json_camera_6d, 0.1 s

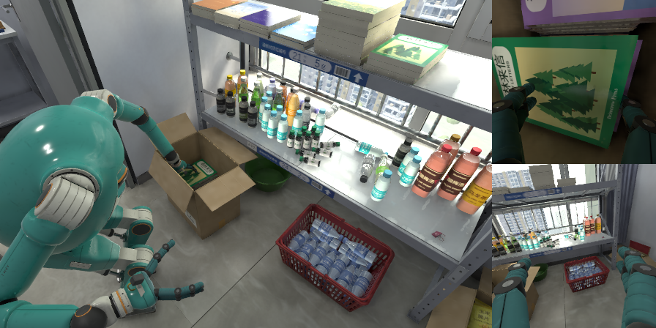R -165 268 766, 79 -36 50, 61 60 -52, 126, tips 0 -75 146, 12 74 147, -12 74 147. L -369 80 1800, 22 56 80, -74 63 -24, 121, tips 0 72 144, 12 -66 147, -12 -66 147. Base. Camera 1511, 0 -73 -68
{"right": {"position": [-0.165, 0.268, 0.766], "rotation": [0.116, -0.713, -0.692, 0.607, 0.602, -0.519], "gripper": 0.126, "thumb": [0.000, -0.075, 0.146], "index": [0.012, 0.074, 0.147], "middle": [-0.012, 0.074, 0.147]}, "left": {"position": [-0.369, 0.080, 1.800], "rotation": [0.640, 0.538, -0.549, -0.738, 0.631, -0.241], "gripper": 0.121, "thumb": [0.000, 0.072, 0.144], "index": [0.012, -0.066, 0.147], "middle": [-0.012, -0.066, 0.147]}, "base": [0.000, 0.000, 0.000]}

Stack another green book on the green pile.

{"right": {"position": [-0.165, 0.267, 0.766], "rotation": [0.115, -0.713, -0.692, 0.607, 0.602, -0.519], "gripper": 0.126, "thumb": [0.000, -0.075, 0.146], "index": [0.012, 0.074, 0.147], "middle": [-0.012, 0.074, 0.147]}, "left": {"position": [-0.357, 0.072, 1.807], "rotation": [0.641, 0.535, -0.550, -0.721, 0.665, -0.194], "gripper": 0.114, "thumb": [0.000, 0.067, 0.146], "index": [0.012, -0.066, 0.147], "middle": [-0.012, -0.066, 0.147]}, "base": [0.000, 0.000, 0.000]}
